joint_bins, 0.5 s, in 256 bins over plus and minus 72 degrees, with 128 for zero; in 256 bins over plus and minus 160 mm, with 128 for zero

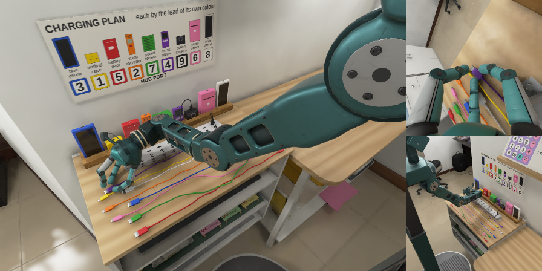R joints -12 31 49 83 -84 81, 501 297 25, -8 66 -74, 9 -74 -67, 24, tips 0 -20 152, 17 10 153, -18 11 154. Torso joints 691. Base. Camera 10 283 592, 62 -42 -67, -55 -83 1

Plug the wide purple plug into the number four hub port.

122 119 153 111 142 151 41 128 128 128 128 128 128 129 128 127 128 128 128 128
